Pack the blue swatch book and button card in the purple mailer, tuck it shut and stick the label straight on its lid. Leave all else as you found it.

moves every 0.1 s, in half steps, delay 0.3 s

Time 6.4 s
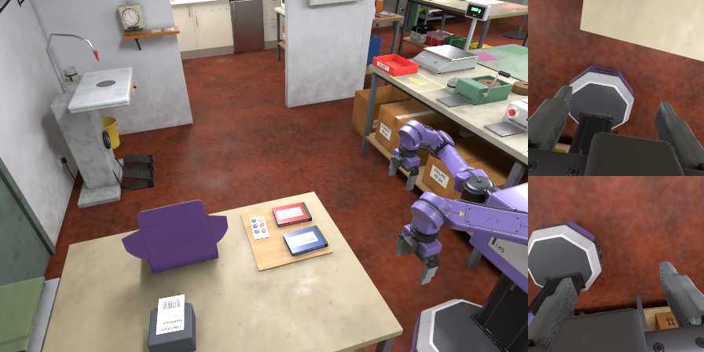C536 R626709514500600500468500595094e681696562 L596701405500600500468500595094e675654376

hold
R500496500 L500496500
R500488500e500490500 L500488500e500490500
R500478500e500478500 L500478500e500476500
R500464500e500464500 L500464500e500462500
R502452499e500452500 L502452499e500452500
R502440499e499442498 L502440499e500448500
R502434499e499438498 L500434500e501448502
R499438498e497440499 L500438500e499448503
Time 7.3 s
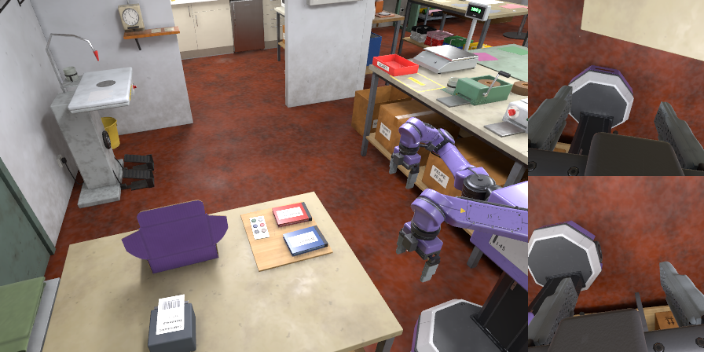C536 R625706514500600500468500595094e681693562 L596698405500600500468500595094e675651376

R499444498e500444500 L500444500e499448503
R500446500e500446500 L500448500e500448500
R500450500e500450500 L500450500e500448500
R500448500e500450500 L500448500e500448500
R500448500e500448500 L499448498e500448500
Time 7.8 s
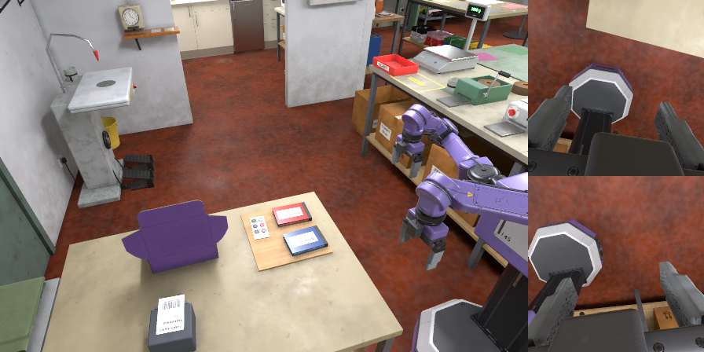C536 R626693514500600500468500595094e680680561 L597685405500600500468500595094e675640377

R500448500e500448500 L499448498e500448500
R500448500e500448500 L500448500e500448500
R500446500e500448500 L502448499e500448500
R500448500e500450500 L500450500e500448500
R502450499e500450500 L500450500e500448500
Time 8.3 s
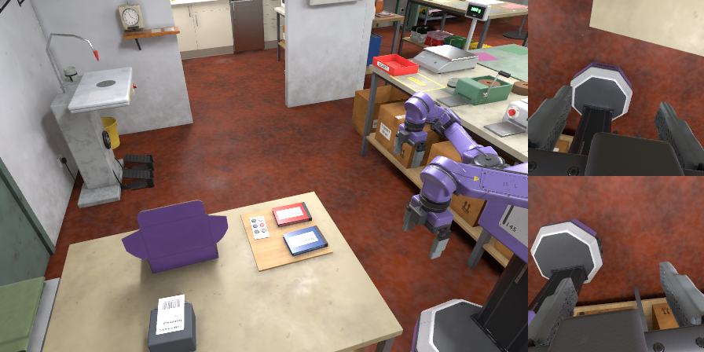C536 R626682514500600500468500595094e680669561 L596674405500600500468500595094e675629377

R501448497e500448500 L500448500e500448500
R499448498e500448500 L500448500e500448500
R500446500e500448500 L502446499e500448500
R500450500e500450500 L502450499e499448498
R500450500e500450500 L500450500e500448500
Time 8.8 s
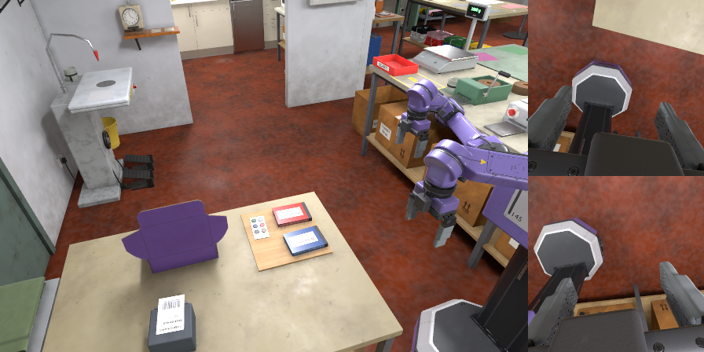C536 R626670514500600500468500595094e680658561 L596663405500600500468500595094e675617377

R500454500e500452500 L500454500e499448498
R500460500e503458501 L500460500e499448498
R502472499e503470501 L500472500e501460497
hold
hold
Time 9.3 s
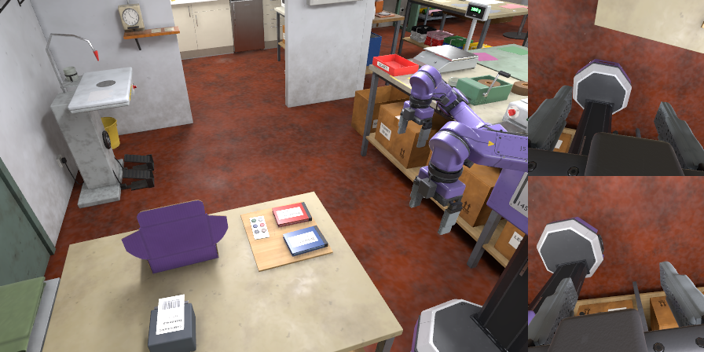C536 R625660514500600500468500595094e680647561 L596652405500600500468500595094e675606377

hold
hold
hold
R500498500
hold
B501500496
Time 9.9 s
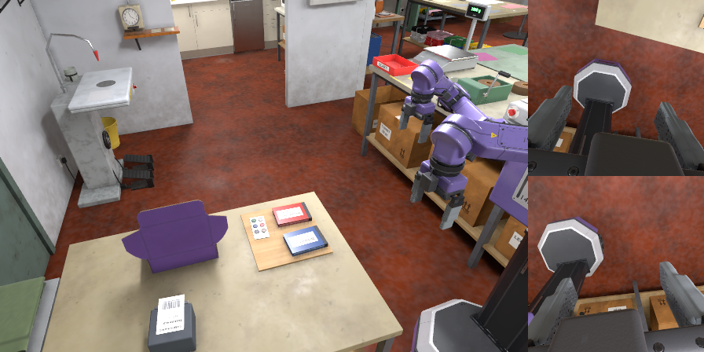C536 R626656514500600500468500595094e681643562 L596649405500600500468500595094e675601376

B502500490
B504500482
B505500474
B507500466
B509500459
L501498502 B510500453
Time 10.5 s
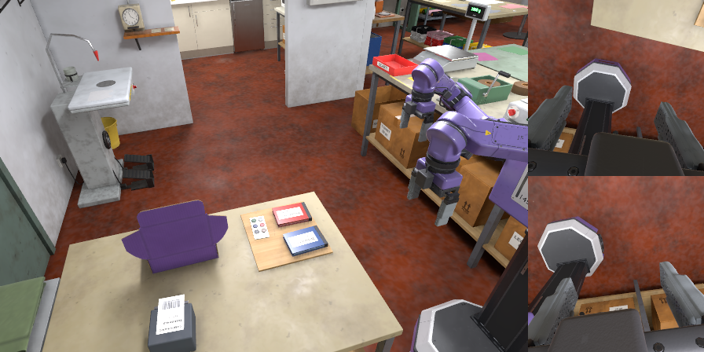C536 R627656517500600500471500596094e683643562 L594649409500600500471500596094e673601377

R500500500 B511499447
R503500501 B512499441
L501500502 B514499435
L501500502 B515499430
B516499426
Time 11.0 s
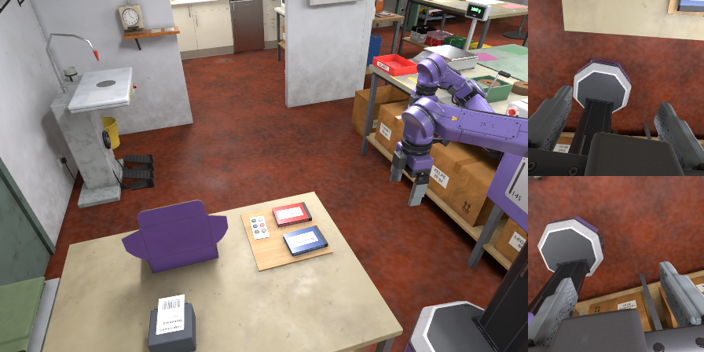C536 R637656530500600500487500599094e698643566 L587649429500600500487500599094e660601385

B517499422
B517499418
B518499415
B518498413
B519498412
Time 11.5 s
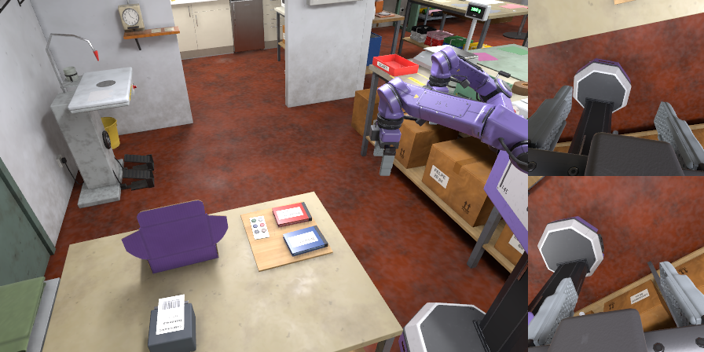C536 R656656548500600500513500599094e724643567 L582649463500600500513500599094e641601401

L501500502 B519498411
B519498412
B519498412
B519498413
B518498415
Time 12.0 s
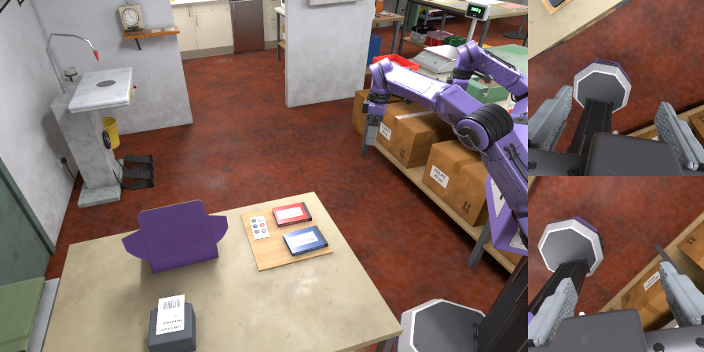C536 R684656562500600500543500590094e754643559 L587649505500600500544500590094e625601426

B517498418
B517498422
B516499425
B515499429
L497500499 B514499434
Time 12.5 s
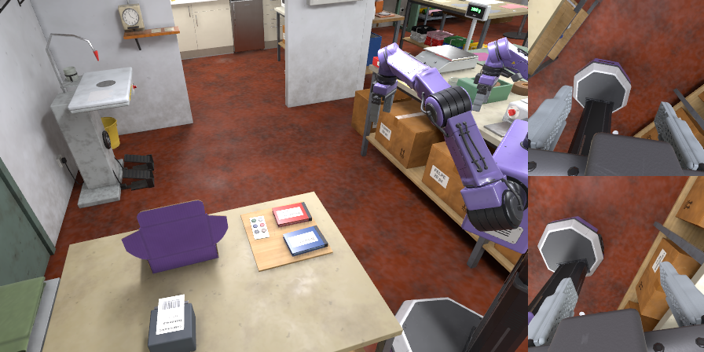C536 R715656566500600500569500573094e781643542 L605649541500600500569500573094e617602456

B513499439
B511499445
B510499451
L499498496 B509499457
B508499464
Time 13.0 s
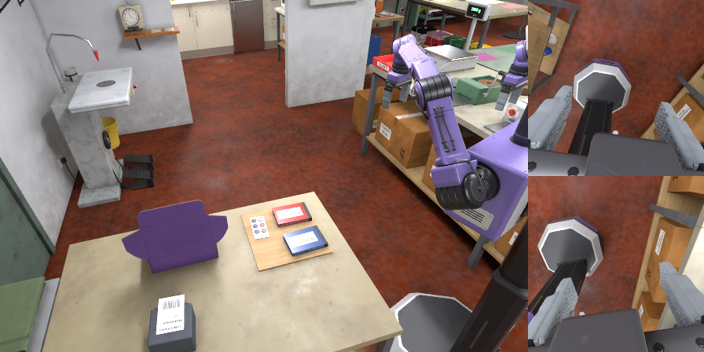C536 R739656563500600500584500554094e797643523 L626649565500600500584500554094e617602480

R498500501 B506499472
B504499480
L497500499 B502499487
R497498499
B504499498
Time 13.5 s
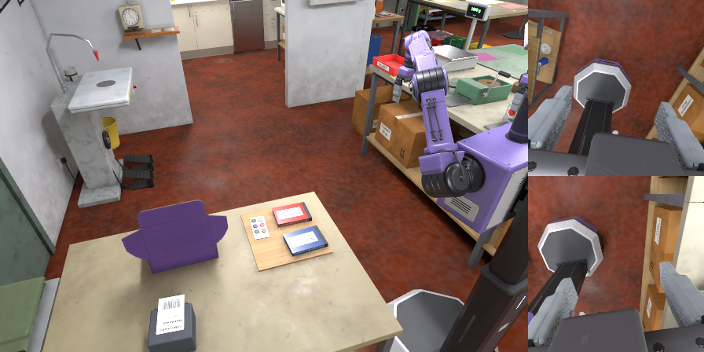C536 R751656559500600500590500543094e805643510 L640649576500600500591500542094e620601494

B512499500
B521499501
L496504508 B530500504
B538500506
B546500505
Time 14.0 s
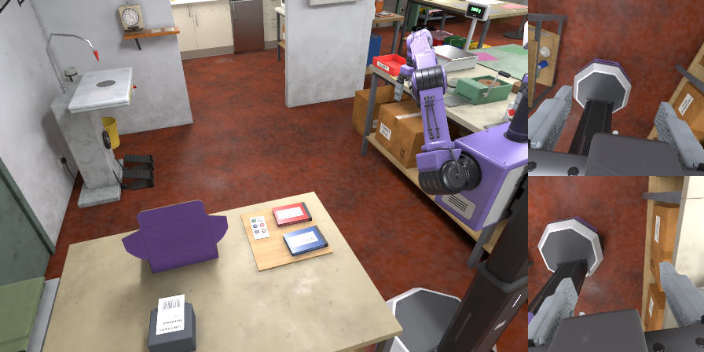C536 R753656560500600501592500540094e805643509 L642648579500600500592500540094e620601498

B552500504
B558500505
B564501505
B569501504
B572501503
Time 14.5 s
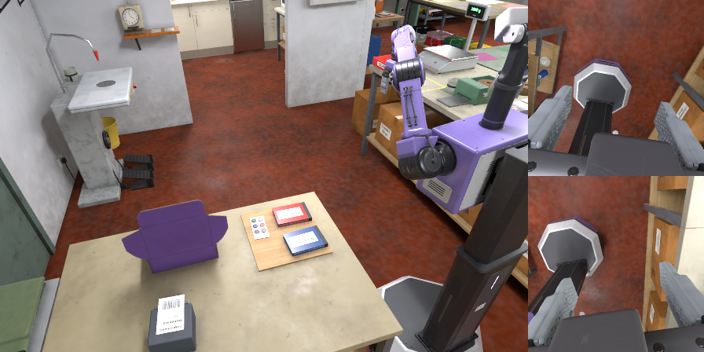C536 R743656581500600501591500540094e797643528 L632649600500600500592500540094e612601517

R497500503 B573501502
B574501502
B575501501
B574501500
B571501499
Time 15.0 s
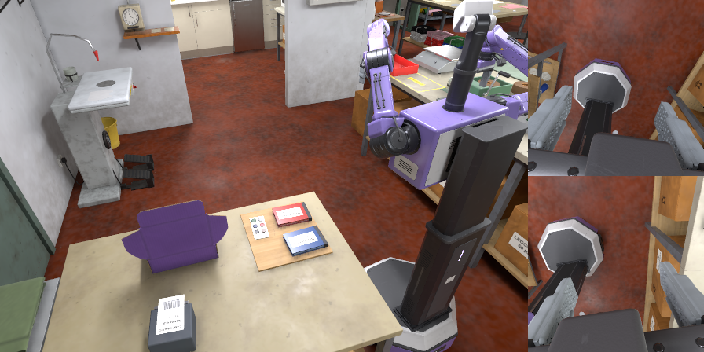C536 R728656615500600500591500541094e782643561 L617649633500600500591500541094e597601548

B568500499
B564500498
B558500499
B552500500
B545500500
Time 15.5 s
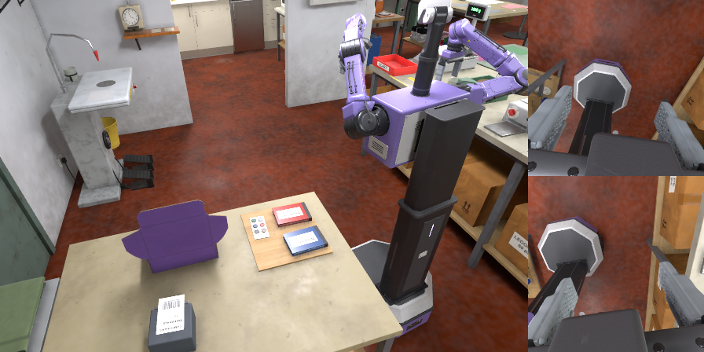C536 R712656648500600500591500541094e767643595 L601649667500600500591500541094e582601582

B538500500
B529500500
B520500500
B511500500
B505500500
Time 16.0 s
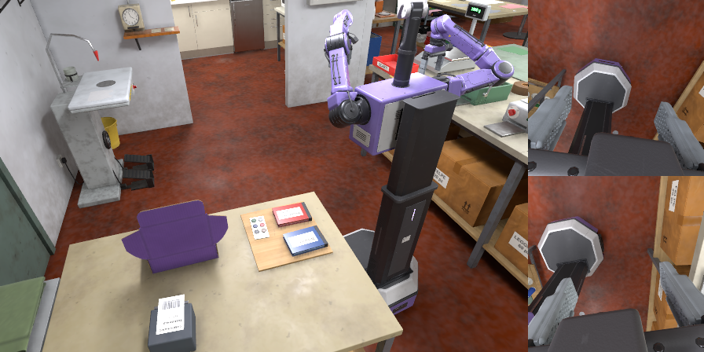C536 R703656670500600500591500541094e756643619 L591649689500600500591500541094e571601606

B504500503
B508500508
B513501514
B518501520
B522501525
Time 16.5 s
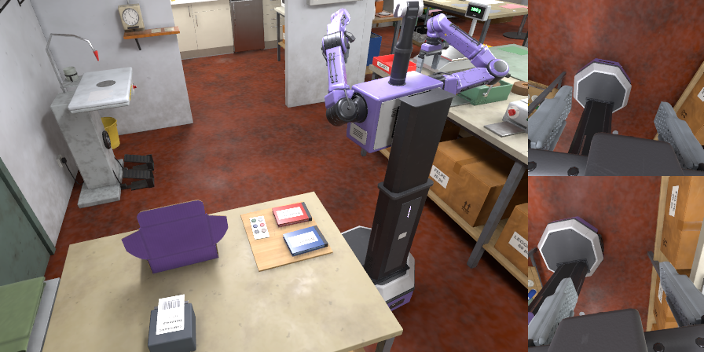C536 R701656674500600500591500542094e754643625 L589649692500600500591500541094e569601611

R496500501 L496500501 B527501529
B531501535
B536502540
B540502544
R495500504 L494502502 B545502548
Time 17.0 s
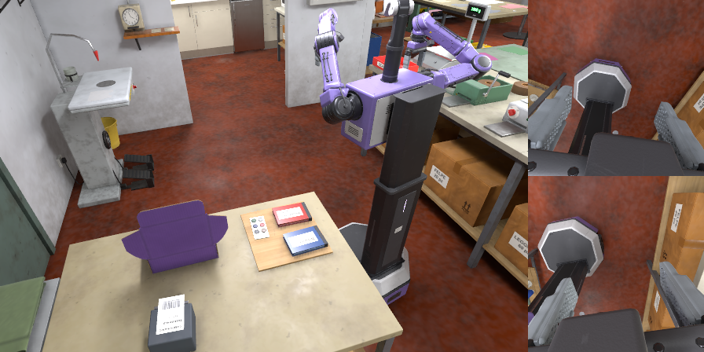C536 R686656690500600500587500549094e745643642 L574649698500600500587500549094e561601615

B548503552
B552503557
R496500499 B555503560
B559504563
B562504569
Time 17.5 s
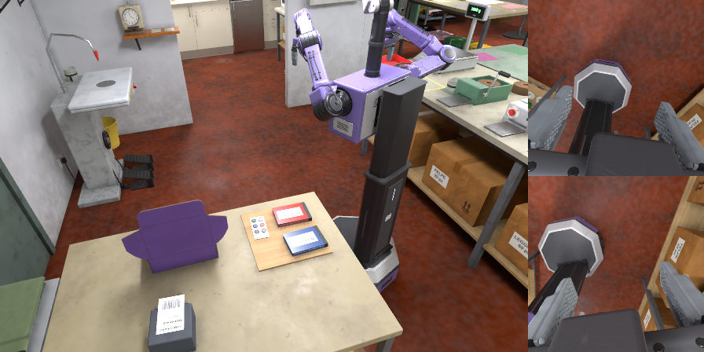C536 R653656717500600500577500564094e721643678 L541649705500600500577500564094e544601620

B565504570
L495502497 B567505573
L497500497 B570505577
B572506579
B574506580
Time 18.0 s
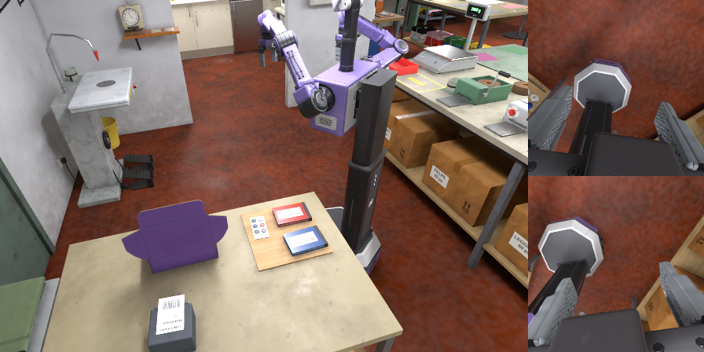C536 R601656744500600500560500580094e677643722 L495649706500600500560500580094e519601624

B575506583
R497498497 B577506583
B578507585
B579507586
B579507586
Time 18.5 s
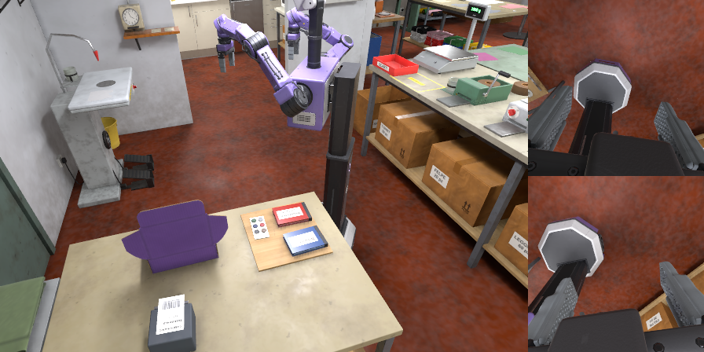C536 R531656759500600500534500594094e611643759 L441649691500600500534500594094e488601620

B579507586
B579507586
B579507585
B578507585
B577507584
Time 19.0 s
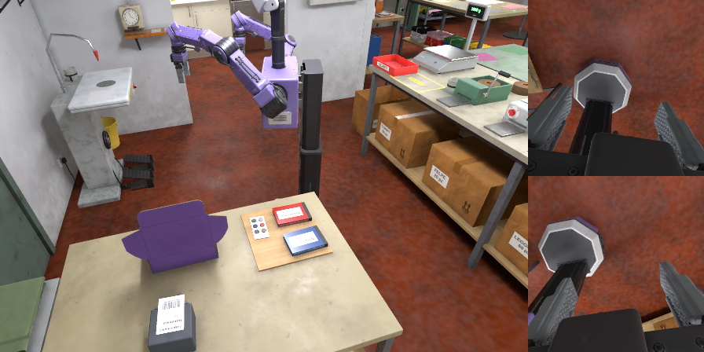C536 R454656751500600500503500600094e530643777 L390649659500600500503500600094e457601606

B576506581
B575506579
B573506577
B570506576
B568505571
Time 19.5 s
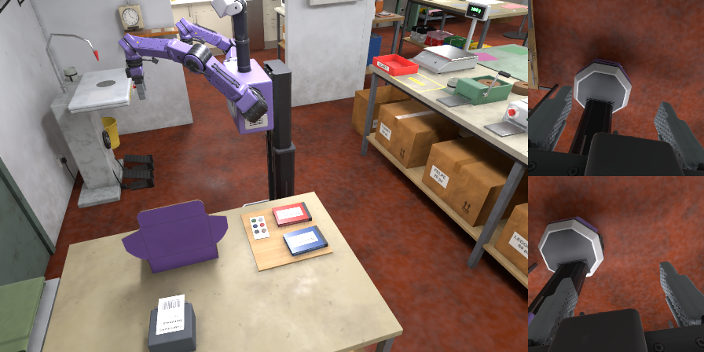C536 R385656721500600500472500596094e449643768 L352649613500600500472500596094e432601583

B566505568
B563504565
B560504563
B556503558
R504498501 B553503555
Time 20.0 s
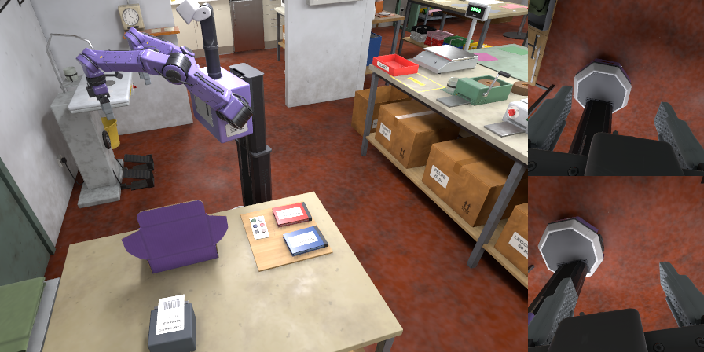C536 R334656676500600500446500584094e381643740 L332649564500600500447500584094e416601557

B549503551
B546502547
L503498501 B542502541
B538501537
R501500504 B533501534
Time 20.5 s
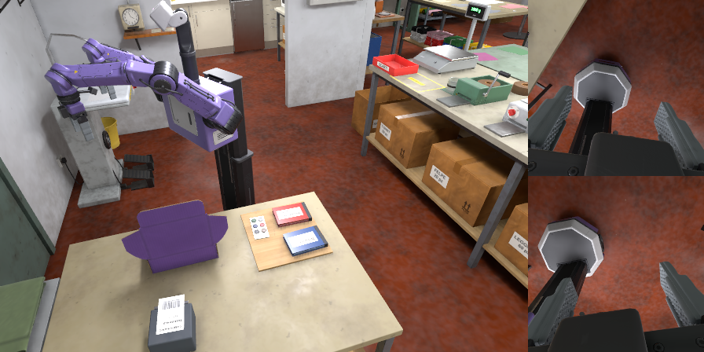C536 R303656633500600500429500571094e335643704 L326649522500600500429500571094e410601534

B529501528
B525501524
R503498503 B520500518
L501500502 B515500514
L499498504 B510500511
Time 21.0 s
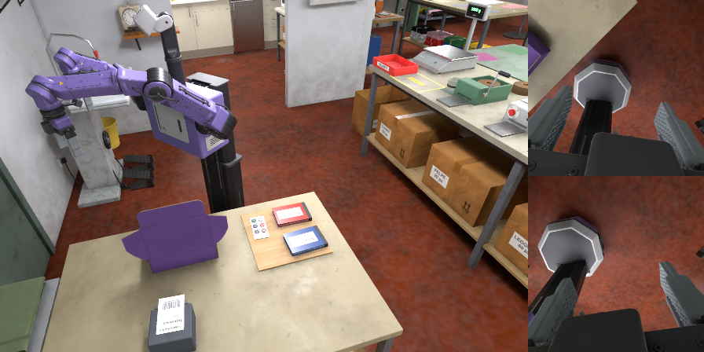C536 R289656603500600500420500561094e309643675 L327649496500600500420500561094e408601518

L500498506 B506500508
hold
hold
hold
hold
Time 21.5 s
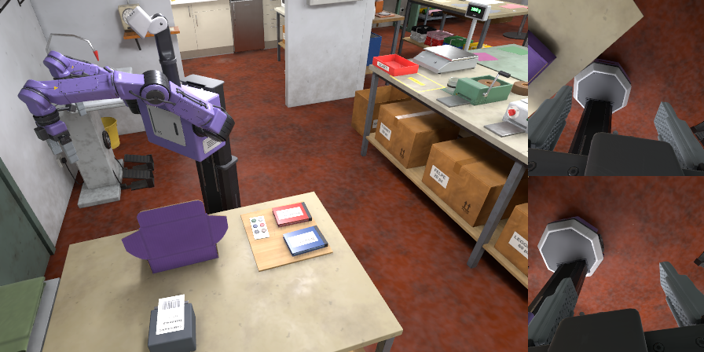C536 R285656593500600500418500557094e302643665 L326649488500600500418500558094e407601512

hold
hold
hold
hold
hold
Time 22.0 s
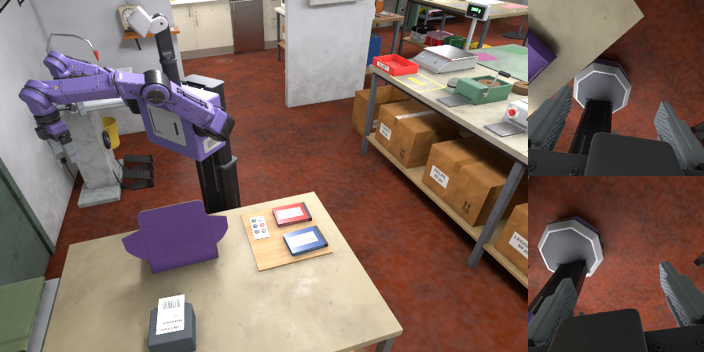C536 R286656593500600500418500557094e301643664 L327649488500600500418500557094e407601512

B500500503
B500500510
B501500520
B501500529
L503500497 B501500537
R501500496 L503500497 B501500544
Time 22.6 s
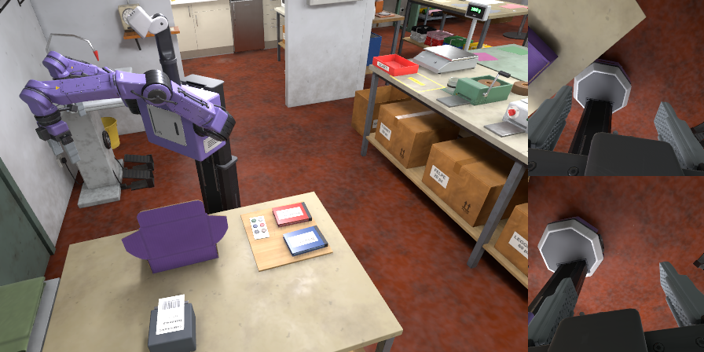C536 R285656591500600500417500556094e300643663 L329649487500600500417500556094e408601512

B501500552
B501500559
B501500565
B501500570
L504500499 B502500575
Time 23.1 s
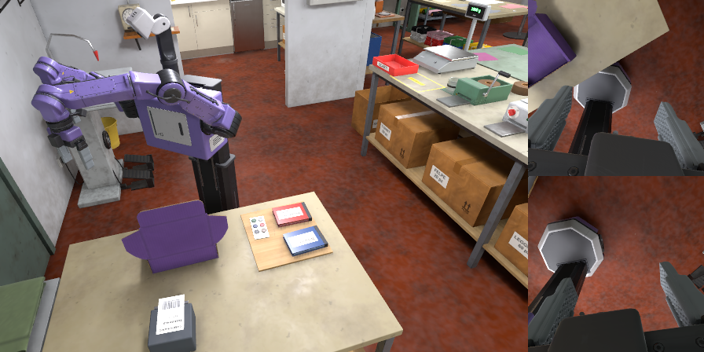C536 R286656571500600500409500542094e291643646 L345649475500600500410500543094e419601512

R502498499 B502500580
B502500583
B501500585
B502500587
R503500501 B502500588
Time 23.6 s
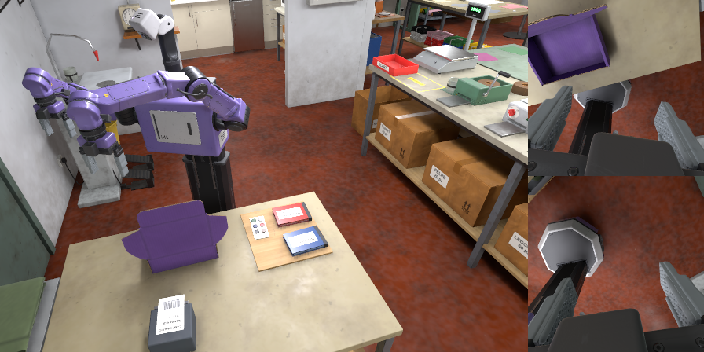C536 R294656542500600500402500520094e280643613 L373649462500600500402500520094e438601516

B502500588
R502500499 B501500587
B502500585
B502500582
B502500578
